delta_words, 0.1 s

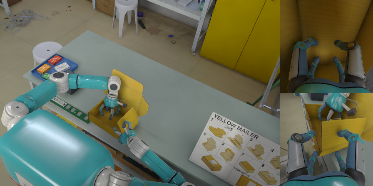R 11 1187 816, -39 48 79, 88 45 16, 76, tips 0 -45 123, 45 0 123, 0 45 123, -45 0 123. L -72 1251 973, -11 97 -22, 29 -18 -94, 58, tips 0 36 123, 36 0 123, 0 -36 123, -36 0 123. Base. Camera 2072, 6 73 68, 100 -9 0

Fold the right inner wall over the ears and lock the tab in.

R left 5 down 6 away 7 tipnear 4 tipright 5 open 1t500500500i501500500m500500500r500500500 L left 4 down 19 away 1 tipnear 2 tipleft 1 open 24t500500500i507500503m500476502r501500500 B500500500
